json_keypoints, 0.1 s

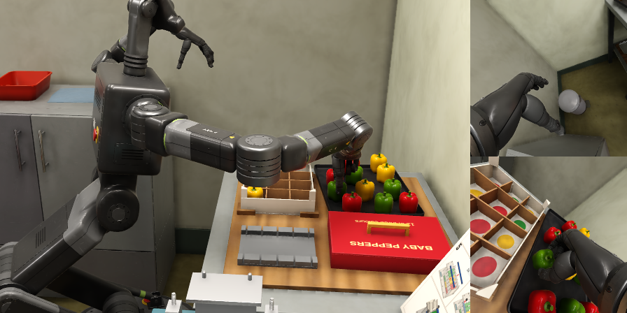R 550 -283 864, 0 0 -100, 36 93 0, 29, tips 15 17 125, 15 76 125, 6 44 74, -10 40 66, -22 39 60. L 324 432 1051, 0 0 -100, -100 0 0, 96, tips 15 12 123, 21 -106 124, 4 -106 125, -13 -107 122, -28 -104 102. Base. Camera -146 -1572 1517, 28 89 -37, 96 -29 1
{"right": {"points": [549.5, -282.8, 983.8, 541.1, -305.7, 863.9, 558.5, -260.4, 863.8], "thumb": [15.3, 16.5, 124.5], "index": [14.7, 76.4, 125.5], "middle": [6.3, 43.8, 74.2], "ring": [-9.8, 40.3, 66.1], "little": [-21.6, 39.1, 59.7]}, "left": {"points": [324.0, 432.2, 1171.0, 265.8, 431.9, 1051.1, 381.8, 431.9, 1050.9], "thumb": [15.0, 12.0, 123.1], "index": [21.1, -105.7, 124.2], "middle": [4.0, -106.2, 125.3], "ring": [-12.6, -106.9, 121.5], "little": [-28.2, -104.4, 102.2]}, "base": [0.0, 0.0, 0.000]}

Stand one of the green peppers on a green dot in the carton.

{"right": {"points": [549.6, -282.7, 983.8, 544.0, -298.4, 863.9, 555.8, -267.5, 863.8], "thumb": [15.3, 19.3, 124.4], "index": [15.7, 73.4, 125.5], "middle": [6.3, 43.8, 74.3], "ring": [-9.8, 40.2, 65.9], "little": [-21.5, 39.3, 59.5]}, "left": {"points": [324.1, 432.2, 1170.9, 265.9, 432.0, 1051.0, 381.9, 432.0, 1050.8]}, "base": [0.0, 0.1, 0.000]}
